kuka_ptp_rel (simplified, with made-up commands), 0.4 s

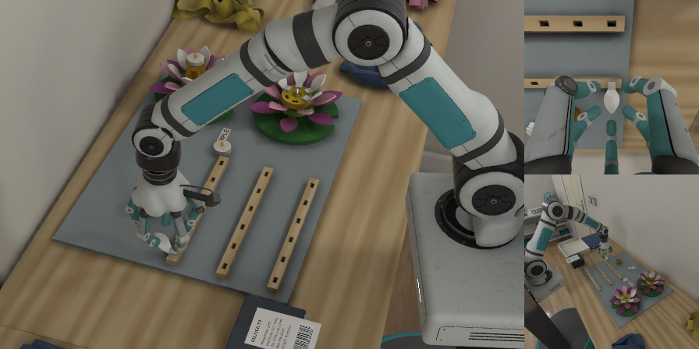R joints 5 34 99 0 47 -25, 611 -45 80, 0 0 -100, 94 34 0, 54, tips 0 -40 147, 38 -12 147, 15 21 147, -23 31 147, -24 -8 147. Torso joints 622. Base. Camera 429 962 1246, 0 -71 -71, -100 -3 3

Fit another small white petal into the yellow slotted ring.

PTP_REL {A1 0.03, A2 0.89, A3 0.07, A4 0.00, A5 -0.95, A6 -0.03}
GRIP(53.3)
